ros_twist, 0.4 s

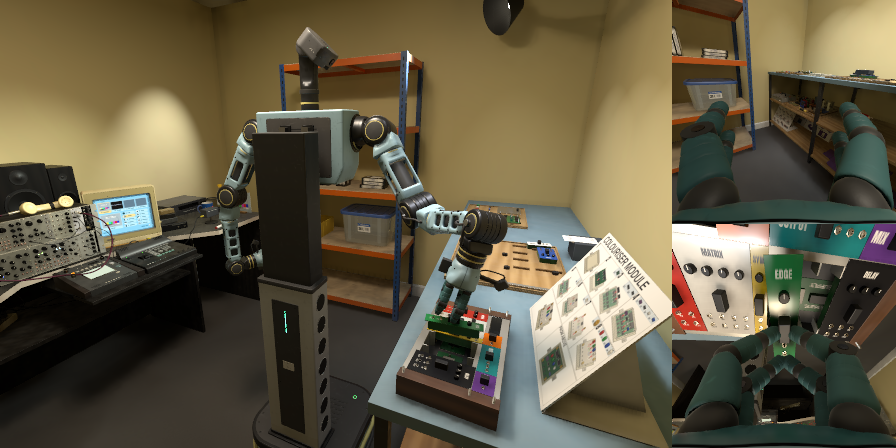R -245 -518 976, -4 27 -96, -100 -7 2, 5, tips 18 -10 130, 19 12 131, -19 5 130, -19 -5 130. L 205 260 848, 83 -54 10, -55 -83 4, 112, tips 19 66 131, 19 -66 131, -19 -66 131, -19 66 131. Base. Camera -985 -599 1401, 86 42 -28, 44 -90 -2

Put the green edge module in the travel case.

right_twist: {linear: {x: -0.118, y: 0.012, z: -0.055}, angular: {x: -0.06, y: -0.01, z: -0.32}}
right_gripper: {position: 0.000}
right_thumb: {thumb_x: 0.000, thumb_y: 0.000, thumb_z: 0.000}
right_index: {index_x: 0.000, index_y: 0.000, index_z: 0.000}
right_middle: {middle_x: 0.000, middle_y: 0.000, middle_z: 0.000}
right_ring: {ring_x: 0.000, ring_y: 0.000, ring_z: 0.000}
left_twist: {linear: {x: -0.001, y: 0.001, z: 0.000}, angular: {x: 0.00, y: 0.00, z: 0.00}}
left_gripper: {position: 0.112}
left_thumb: {thumb_x: 0.000, thumb_y: 0.000, thumb_z: 0.000}
left_index: {index_x: 0.000, index_y: 0.000, index_z: 0.000}
left_middle: {middle_x: 0.000, middle_y: 0.000, middle_z: 0.000}
left_ring: {ring_x: 0.000, ring_y: 0.000, ring_z: 0.000}
cmd_vel: {linear: {x: 0.000, y: 0.000}, angular: {z: 0.000}}
